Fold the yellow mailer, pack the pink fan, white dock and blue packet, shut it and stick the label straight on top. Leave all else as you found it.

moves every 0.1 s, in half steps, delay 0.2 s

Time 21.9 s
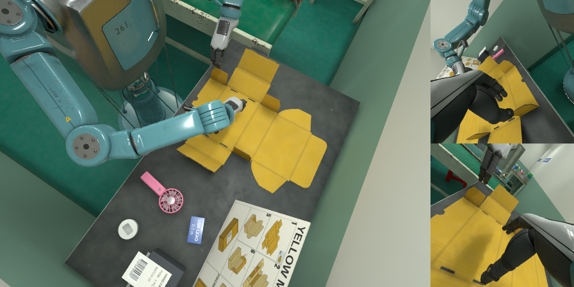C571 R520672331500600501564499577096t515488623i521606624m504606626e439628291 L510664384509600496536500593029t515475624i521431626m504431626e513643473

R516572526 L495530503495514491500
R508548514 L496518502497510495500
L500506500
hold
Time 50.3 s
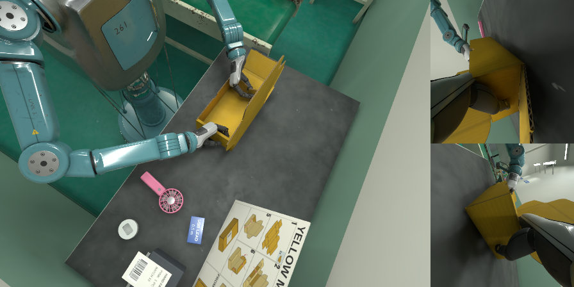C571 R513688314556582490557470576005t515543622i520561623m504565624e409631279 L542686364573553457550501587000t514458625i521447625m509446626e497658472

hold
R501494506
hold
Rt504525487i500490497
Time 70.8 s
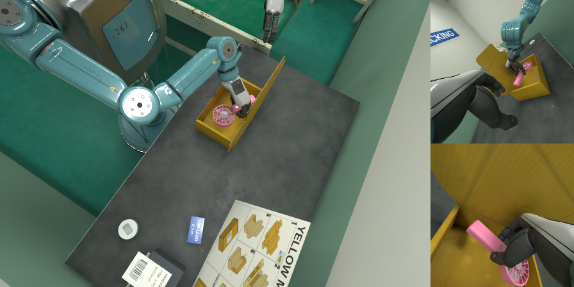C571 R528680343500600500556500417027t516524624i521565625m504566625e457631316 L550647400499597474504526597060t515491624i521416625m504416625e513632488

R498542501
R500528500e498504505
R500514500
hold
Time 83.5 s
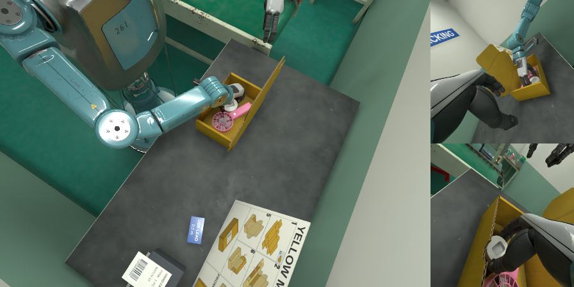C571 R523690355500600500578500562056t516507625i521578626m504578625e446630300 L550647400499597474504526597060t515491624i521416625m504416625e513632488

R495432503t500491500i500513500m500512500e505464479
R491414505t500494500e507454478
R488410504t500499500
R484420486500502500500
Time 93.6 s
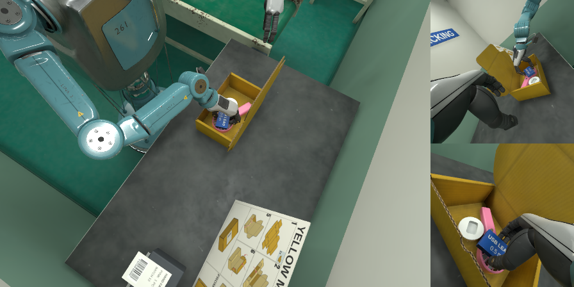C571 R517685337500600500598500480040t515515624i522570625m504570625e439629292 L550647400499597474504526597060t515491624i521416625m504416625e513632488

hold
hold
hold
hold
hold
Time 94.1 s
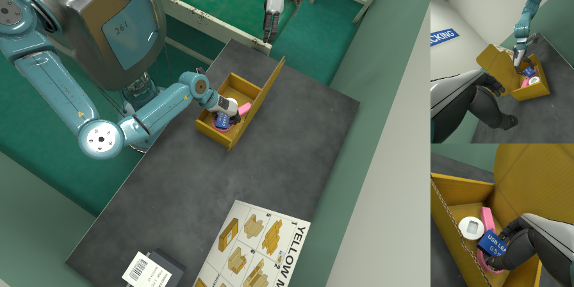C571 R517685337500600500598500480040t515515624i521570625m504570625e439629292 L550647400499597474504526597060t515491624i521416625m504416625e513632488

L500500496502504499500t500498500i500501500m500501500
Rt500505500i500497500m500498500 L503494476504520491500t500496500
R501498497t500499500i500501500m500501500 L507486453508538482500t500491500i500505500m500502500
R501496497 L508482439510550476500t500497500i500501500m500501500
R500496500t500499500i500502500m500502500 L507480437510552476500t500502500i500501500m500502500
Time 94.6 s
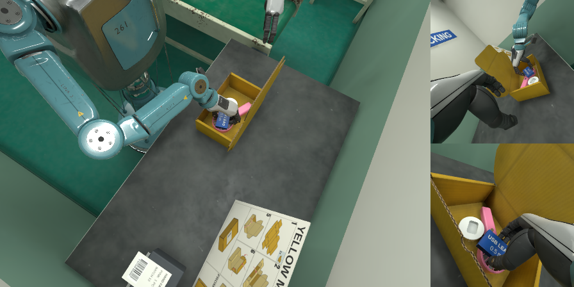C571 R517685337500600500598500480041t515515624i521570626m504571625e439629292 L550647397501597476514523596057t515488624i521417625m504416625e517632480

R501492502t500498500i500502500m500502500 L506480440510550476500t500504500
R498482501t500497500i500503500m500503500 L507482442510550476500
R495452503t500495500i500510500m500509500 L509482441510550476500
R489424506t500497500i500509500 L506482440510550476500
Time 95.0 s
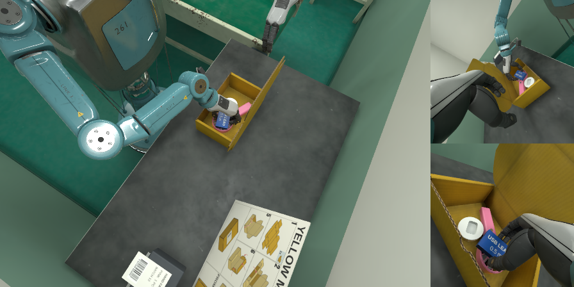C571 R517684337500600500598500480046t515512624i521573626m504573625e439628292 L552643384510598482552510585054t515488624i521418625m504418625e526626460

R489412506499496498500t500501500 L507482442510548476500
R488418502497488499500e501454481 L507484442510548476500
R488426495490472498500e494448476 L507484442510550476500
R487432489486456499500 L507484444510548476500
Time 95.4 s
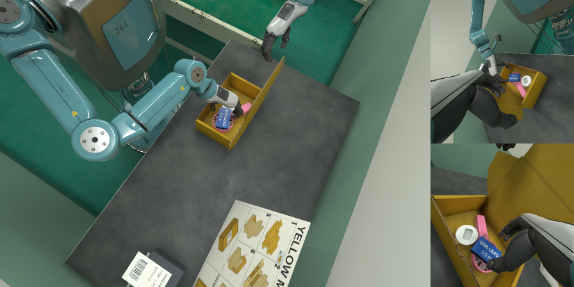C571 R515668338501600500598499482057t515510624i521582626m504581625e440620288 L554639372520597484580493560055t515488624i521418625m504418625e529617441

R488440486485446497500 L504488461507532483500
R489446483484444495500 L501494481502514492500
R492450484484444495500 L503498496501504497500
R492454481483444498500
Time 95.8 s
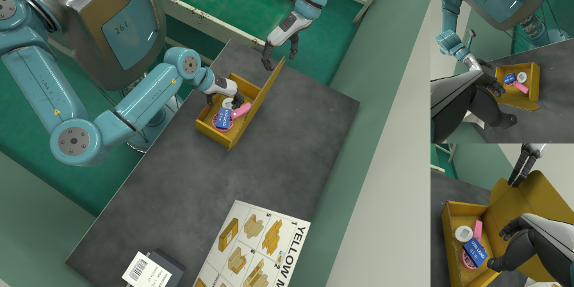C571 R513654335505599490599497515056t515511624i521582626m504582625e435610282 L556636362529594482591479534055t515488624i521418625m504418625e528609428

R495460478484444500500 L500500500
R499464473486446499500
R505470470486444499500
R510474468487444500500
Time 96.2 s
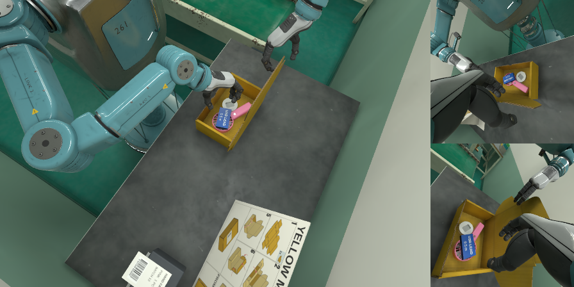C571 R512645330513597482584499554056t515511624i521582626m504582625e430604279 L556636362529594482592478534055t515488624i521418625m504418625e528608428

R514480463488444502500
R517486459486442503500
R520488457486444503500
R520490457487444505500
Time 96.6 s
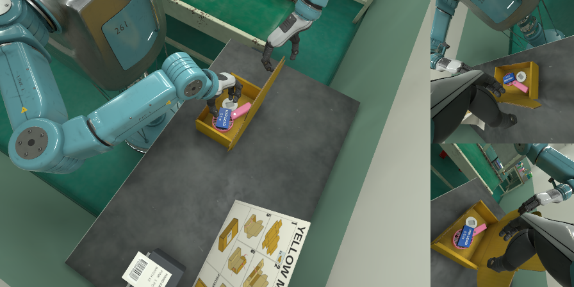C571 R514640323520596479556506583056t515511624i521582626m504582625e431601279 L556636362529594482592478534055t515488624i521418625m504418625e528608428

R522492456487444505500
R523492458488446504500
R523490458488446504500e545480533
R520492460488450502500e545476533
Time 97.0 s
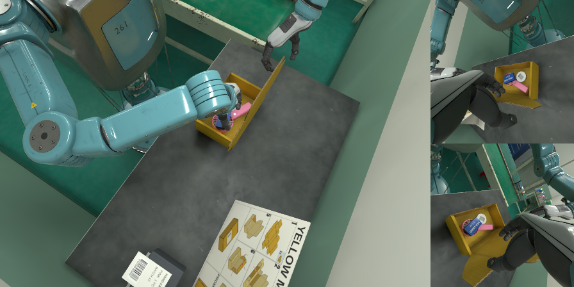C571 R519637313526595480518516597056t515511624i521582626m504582625e439600284 L556636362529594482592478534055t515488624i521418625m504418625e528608428

R512494476492468502500
hold
R501500497497498499500
hold
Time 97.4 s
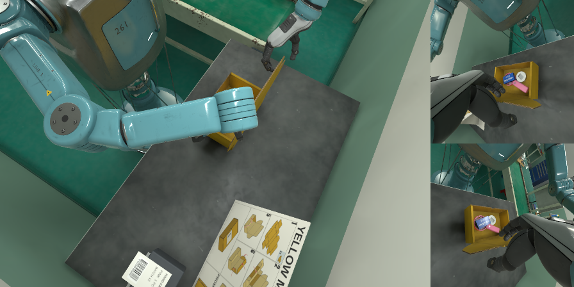C571 R522636307529594483489521597056t515511624i521582626m504582625e446597289 L556636362529594482592478534055t515488624i521418625m504418625e528608428

hold
R500528500500504500500 L500528500498498501500
R500554500502508499500 L499556498498494501500
R500560500504510498500 L497560499496490502500
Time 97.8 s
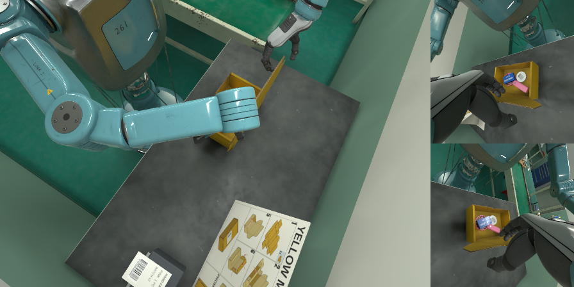C571 R522636307530594482489522597056t515511624i521582626m504582625e445598288 L556636361529594482591478534055t515488624i521418625m504418625e528610429

R499546503505516497500 L496546500495484503500
R494528506511532494500 L492528502489468506500
R493512508515546490500 L490514503486454508500
R491502509517550489500e448510466 L488504502485450510500
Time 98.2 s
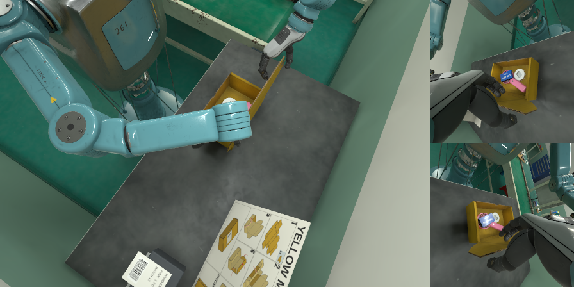C571 R522648307529594482500519598056t515511624i521582626m504582625e441605285 L555648361529594482588481544055t515488624i521418625m504418625e528619434

R492500511515548490500 L488500502485452510500
R493498513516548492500t501501500 L487498500485454510500
R494496514516546492500 L484496500484454508500t502499500m499500500
R495496516515546490500t503501500 L482496496484452508500
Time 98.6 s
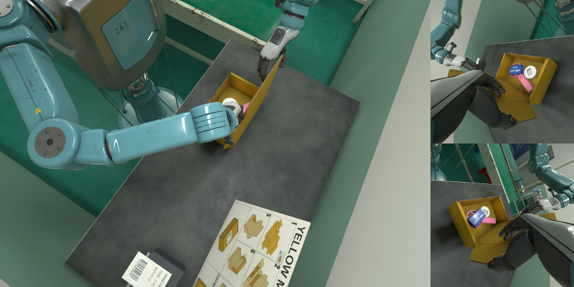C571 R520648310529594481535507593056t513511624i521582626m505582625e431607279 L553648362529594483567493573056t513489624i521418625m505418625e526627444

R497496520515548490500 L481496494482452509500t504499501e488526536
R499496523516550492500t504501500 L479496491483452511500t504499501m498499500
R503496528516550492500 L476496485485452510500t505498501
R509496534516542492500t504501500m499502500 L473498476486456508500t505498500
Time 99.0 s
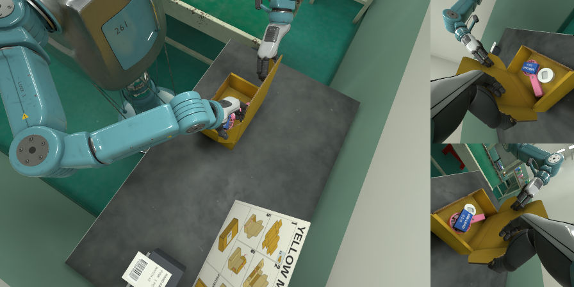C571 R519647313529594481565495576055t513511624i521582626m505580625e425607277 L549647361529594482539506592055t513489624i521418625m505419625e523633451

R514496538512534493500t504502500m499503500 L472496469488466507500
R512492532507522496500 L477492474494478506500m499497500
R509482520t504502500 L487484484
R498458505498494501500 L495458498502508499500
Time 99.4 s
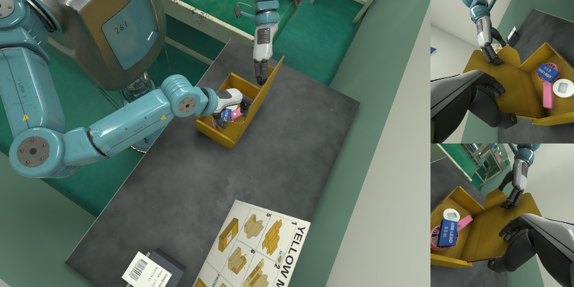C571 R521646320529594482583485554056t515511624i521582626m504582625e427609278 L543646356529594482511516598055t515489625i521418625m504419625e521637450

R490436494496482502500 L501436511505518497500t502497500m500498500
R489438488501486506500t501503500m500499500e494458492 L506438515506514503500m501500500
R491458482512496510500t499501500 L510458515503504514500t499499500m501501500
R492474477529512516500t498500500 L517474518500490534500t498501500
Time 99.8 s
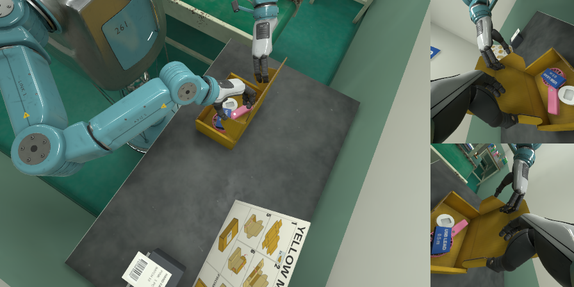C571 R520636321530594483579486559055t518512624i521582626m504583625e427603277 L542636357529594482517513598055t518488625i521418625m503417625e525630447

R489484472544524522500t498499500 L522484524500476550500
R488492468549530524500t498499500 L522490524500470555500t498501500
R490496469549530524500 L523496522499470553500
R491498471548530522500 L523498522498470551500
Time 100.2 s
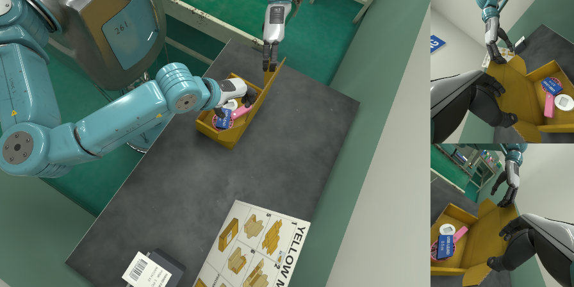C571 R518631317516599503587484547055t516513624i521582626m504582625e424602276 L545631361503599484502516599055t516488625i521418625m504418625e526628447

R489500472548530522500 L521498523498470551500
R488498470545530521500m501500500 L519500524500470552500
R489500472545528521500 L520502521500470552500
R495500469545528521500e484508495 L524502519499472548500
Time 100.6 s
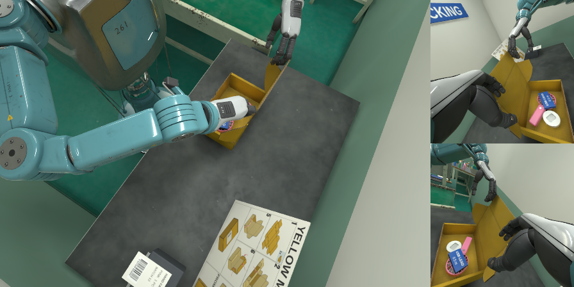C571 R515631312505593536597487520055t515512624i521582626m504582625e420606275 L548630366470593479475513596055t515488625i521418625m504418625e526629449

R501502468542526519500 L528500514498474544500
R520500469527518513500 L537500496500484530500
R534500470 L542500482499492512500
R529500482 L529502482
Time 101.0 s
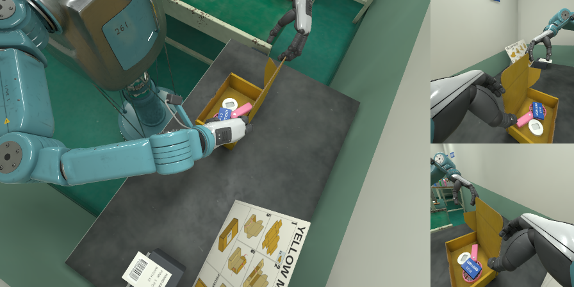C571 R514630306502578563600498498055t515512624i521582626m505582625e419608274 L553630369445578470454501589055t515488625i521418625m504418625e526628448

hold
hold
R498500501500500500500
hold
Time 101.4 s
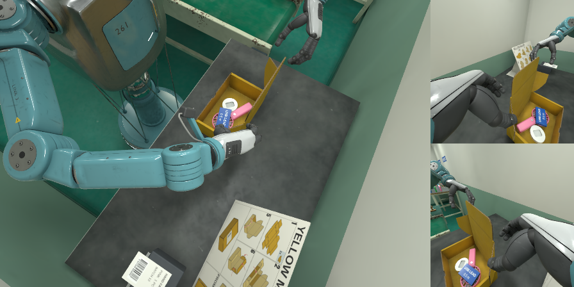C571 R519630303502577564600500497055t515512624i521582626m505582625e423607276 L558630366443577469452500588055t515488625i521418625m504418625e527626445

hold
L501498502
hold
L501500502
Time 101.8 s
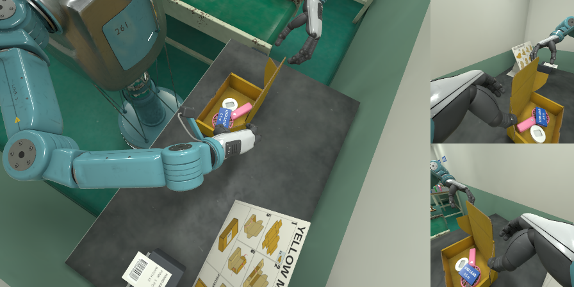C571 R519630303502576564600500497055t515512624i521582626m505582625e423608276 L558630366444577469452500588055t515488625i521418625m504418625e527626445

hold
hold
hold
R492536493 L502536508
R483570489500502500500 L504570516500502500500
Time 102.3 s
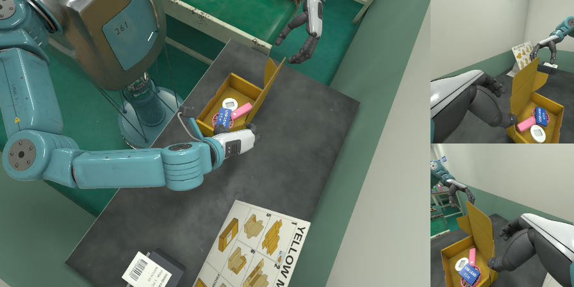C571 R519630303502577564600500497055t515512624i521582626m505582625e423608276 L558630366444577469452500588055t515488625i521418625m504418625e527626445

R487580493 L501580511
R500566504 L495566498
R512544523e508514507 L483544482
R519522540e515502508 L473522467
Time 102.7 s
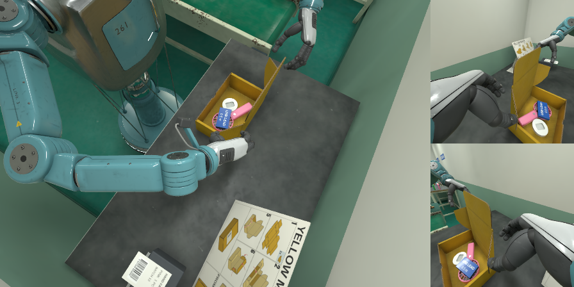C571 R517643302503577564600500496055t515512624i521582626m505582625e420615276 L558643368443577470453500588055t515488625i521418625m504418625e524633448

R519508549499500498500 L465508460499500498500
R517504552497500495500 L461504462497500495500
R508504550492500489500i500499499 L459504470492500489500t500498500
R497506545488500482500t500506500i500498500m499499500 L458506481488500482500t501490500i500505500m500502500
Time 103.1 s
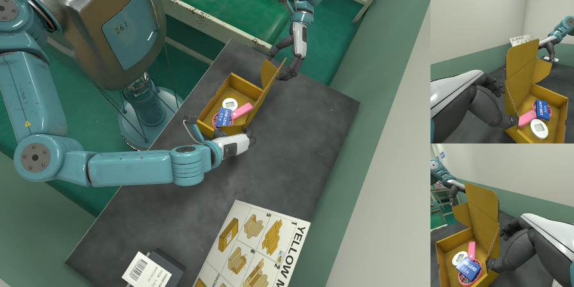C571 R520647310503577564600499496060t515507624i521583626m505582625e423615278 L552647362444577469453501588060t515493625i521417625m504418625e521637446

R480508535483500473500t501508500i500496500m500498500 L461508503484500474500t501486499i500508499m500504499
R469512528480500467500t501512500i500494500m500497500 L461510516480500470500t502483498i500510499m500505499
R467514522479500466500t501506500i500497500m500499500 L463514520478500467500t501490499i500506500m500502500
R466518521479500466500t501506500i500495500m500497500 L465518519478500467500i500507499m500504500
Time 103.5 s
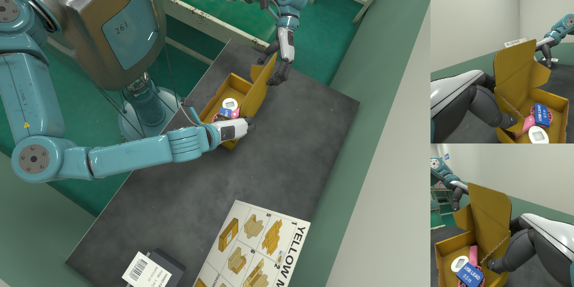C571 R519649318516582555598483497054t514511624i521581625m504581625e416617275 L544649359457582462454517587049t514485624i521421625m504421625e515645453

R467522520480500467500t501503500m500497500 L465522519479500466500t500499500i500505500
R469524519480500467500t501502500i500496500 L467526520479500466500t500499500i501504500
R472528520479500466500t501501500i500498500m500499500 L471530518480502467500t500501500i501502500
R474528519478498467500 L474532516481502469500m500499501
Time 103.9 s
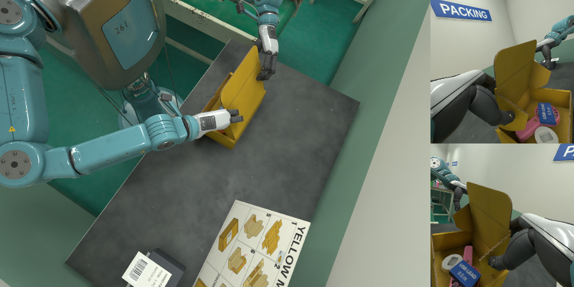C571 R513653322536583543591459502049t514515624i521580626m504577625e405622275 L538653363478583448461542582042t515481624i520424625m504425624e504654465

R479526511478490476500t501501500m500501500 L481528515487510471500t500501500i500501500
R484522504480482484500t501500500i500499500 L489524513496518475500
R491516500483478493500 L498520510501522481500t501500500
R493512499486476499500i500499500 L500514509506524486500
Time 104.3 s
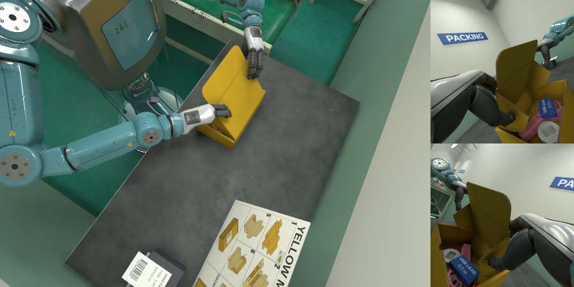C571 R508658325552579533580442514050t514514624i521580626m504577625e398627276 L533658366494579439477558578045t514484624i521423625m504424625e497657472

R496510497488478502500 L502510508508522489500
R494510494486478503500 L502510508510524488500
R492512493482474505500t500498500i500502500m500504500 L501512511511526487500t500505500i500495500m500494500
R489514492480472506500e558398503 L501512511511528487500i500495500
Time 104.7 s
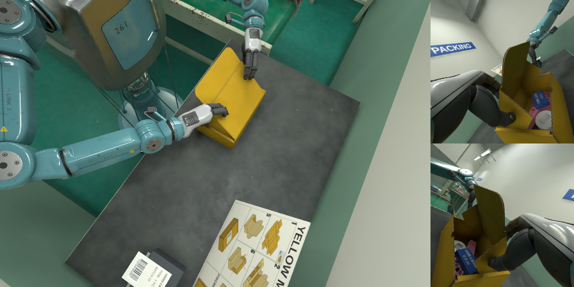C571 R506661325548581533575443533050t515514624i521580626m504578625e406609272 L533660368492582443496556582046t515484624i521422625m504424625e501654472

R486518496478478514500i501502499e551420511 L496516509519522490500t500504500i500496500
R484524504478486523500 L489520508528516489500
R484526508477492528500 L484524508534508491500i500501500
R485530510477496528500i500497500 L484528508535502493500
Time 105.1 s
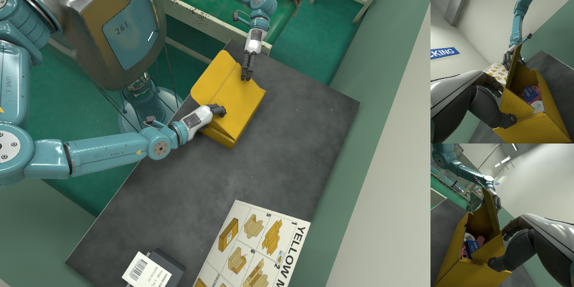C571 R504664324537589528571454553056t515512624i521584625m504581625e417591274 L533664371491589455516546587056t515488624i521416625m504418625e507650470

R489530508479500525500 L489528506532500492500i500502500
R492528506483500523500i500496500 L491526505528500492500i500503500
R496520505488500516500 L494518501517500498500i500504500
Ri500496501 L498508501506500499500
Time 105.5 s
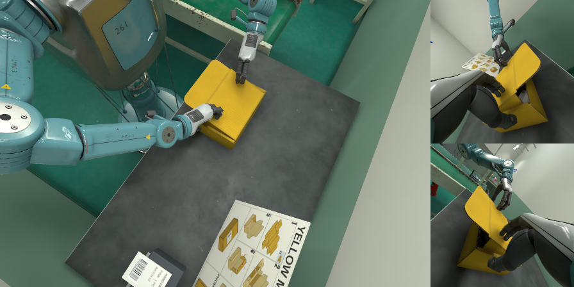C571 R500670325519597514577476560056t515512624i521584625m504581625e428580279 L530670373496597478520523595057t515488624i521416625m504418625e511647468

hold
hold
hold
R500480500t500498500i500499500m500502500e495480503 Lt500501501i500499500m500499500
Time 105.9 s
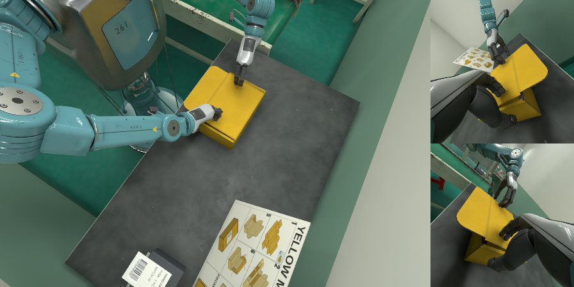C571 R500672325514598511578482561055t515512624i521582626m504582625e430579281 L529672374497598483520517596055t515488624i521419625m504418625e511647467

R500460504500502500500t500493500i500507500m500508500e483476498 Lt500507500i500493500m500493500
R503458530506510490500t500487500i500514500m500513500e465514478 Lt500512500i500485500m500488500
R504466554511520478500t501484500i500518499m500516500e447572460 Lt500515500i500482499m500485500
R505472565513526473500t501483498i500517498m500517500e443616458 Li500482498
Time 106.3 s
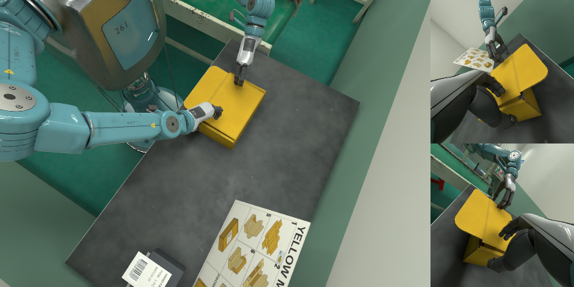C571 R500667326515598511578481560063t514508625i521585626m504586625e426578279 L530671374497598483520518596063t515492624i521415626m504414626e511647467

R505474568513528473500m500512500 Li500494500m500493500
R505476568514528472500i500506499 Li500501501m500496500
R507476569514528470500t500497500 Li500505501
R505482565514526472500
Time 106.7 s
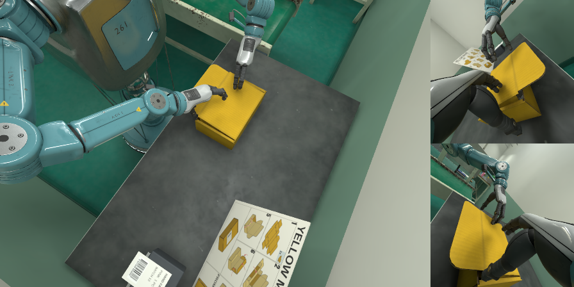C571 R502660341535592515582462542096t515490623i521605624m504605625e418603274 L530672374497598483520518596092t515505625i521397625m504401626e511647467

R502490558512522476500 Lm500501500
R494508544508516482500e516568526 Li500501500
R487526532506508490500
R485538519503504496500
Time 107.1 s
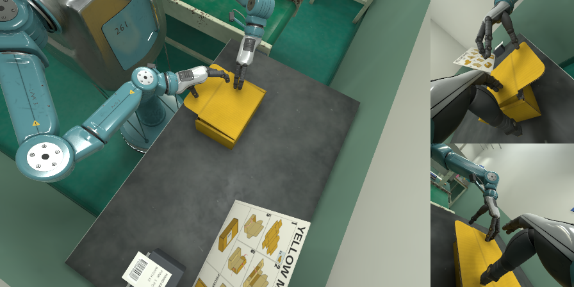C571 R503657354554583515579444523096t515488623i521606624m504606625e421622279 L530672374497598483520518596091t515506625i521400625m504400626e511647467

R488544511
R494546506
R500544500
R506542494
